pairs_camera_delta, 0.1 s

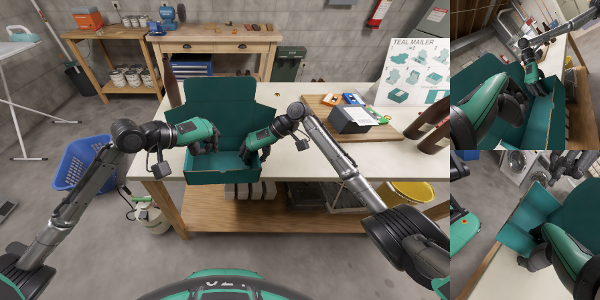R 102 42 587, 0 68 73, -100 2 -2, 25, tips 15 27 124, 20 66 126, 3 67 125, -13 68 122, -27 69 109. L -29 -2 472, 36 43 83, -77 64 0, 0, tips 21 -44 80, 18 -46 124, 6 -43 74, -10 -40 66, -23 -38 59. Base. Head 0 45. Camera 1384, 0 -67 -74

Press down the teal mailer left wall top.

R: position x=+0 y=+0 z=+0 grip=-1 thumb thumb_x=+0 thumb_y=+0 thumb_z=+0 index index_x=+0 index_y=+0 index_z=+0 middle middle_x=+0 middle_y=+0 middle_z=+0 ring ring_x=+0 ring_y=+0 ring_z=+0 little little_x=+0 little_y=+0 little_z=+0 | L: position x=-47 y=-6 z=+1 rotation rx=-1.5 ry=+0.9 rz=+3.9 thumb thumb_x=+1 thumb_y=+0 thumb_z=+0 index index_x=+0 index_y=-2 index_z=+1 middle middle_x=+0 middle_y=+0 middle_z=+0 ring ring_x=+0 ring_y=+0 ring_z=+0 little little_x=+0 little_y=+0 little_z=+0 | base forward=+0 left=+0 turn_left=+0.0
